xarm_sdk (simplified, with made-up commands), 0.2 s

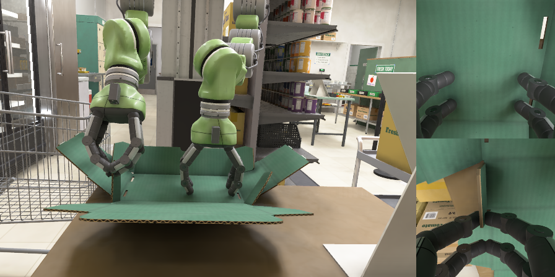R 718 -147 84, 48 -1 -88, 2 100 0, 0, tips 19 -8 144, 18 5 143, -18 5 143, -18 -5 143. L 618 32 17, 1 -1 -100, 2 100 -1, 71, tips 19 44 146, 18 -43 146, -18 -43 146, -18 44 146. Base. Camera 1224 -35 253, -97 9 -21, 8 100 5
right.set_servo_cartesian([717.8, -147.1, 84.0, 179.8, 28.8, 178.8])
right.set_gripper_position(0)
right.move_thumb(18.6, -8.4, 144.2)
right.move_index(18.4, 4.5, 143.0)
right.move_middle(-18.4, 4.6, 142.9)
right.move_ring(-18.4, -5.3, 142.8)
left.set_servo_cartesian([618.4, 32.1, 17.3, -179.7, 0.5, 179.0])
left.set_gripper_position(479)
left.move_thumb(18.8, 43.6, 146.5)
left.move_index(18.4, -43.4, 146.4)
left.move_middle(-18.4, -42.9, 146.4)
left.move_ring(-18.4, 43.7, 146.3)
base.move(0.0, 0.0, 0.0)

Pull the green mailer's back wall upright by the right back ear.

right.set_servo_cartesian([705.3, -146.2, 89.2, 180.1, 30.4, 179.0])
right.move_thumb(18.6, 9.1, 134.3)
right.move_index(18.4, -18.3, 129.0)
right.move_middle(-18.4, -18.8, 128.9)
right.move_ring(-18.4, 18.0, 128.8)
left.set_servo_cartesian([615.3, 34.3, 3.0, -179.9, -0.1, 178.8])
left.set_gripper_position(379)
left.move_thumb(18.8, 43.7, 146.4)
left.move_index(18.4, -37.0, 147.4)
left.move_middle(-18.4, -42.9, 146.5)
left.move_ring(-18.4, 38.6, 147.3)
base.move(0.2, 0.0, 0.0)
